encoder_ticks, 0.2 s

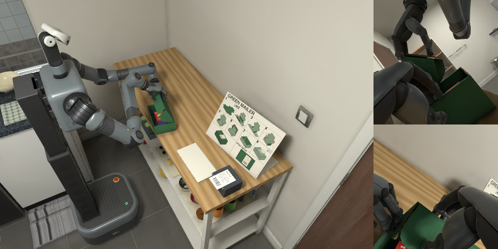R joints 35 19 -55 113 -4 -103 73, 529 3 1034, 14 -3 -99, 97 -19 14, 40, tips 17 18 124, 26 75 124, 6 75 125, -15 75 121. L joints 34 24 -14 61 110 -91 -90, 553 83 931, -11 -66 -74, 14 73 -67, 24, tips 16 -27 123, 25 -66 125, 6 -68 125, -13 -41 67. Torso joints 745. Base. Camera 48 -1223 2113, 34 62 -71, 87 -48 0
2447,2261,1426,3329,2001,880,2879,40,17,18,124,26,75,124,6,75,125,-15,75,121,2436,2322,1887,2743,3297,1013,1021,24,16,-27,123,25,-66,125,6,-68,125,-13,-41,67,745,0,0,2048

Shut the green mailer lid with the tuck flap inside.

2440,2268,1413,3330,1983,889,2888,41,17,18,124,26,76,125,6,76,125,-15,76,121,2443,2314,1885,2713,3294,1009,1007,9,16,-27,123,25,-66,125,6,-60,124,-13,-40,67,744,0,0,2048
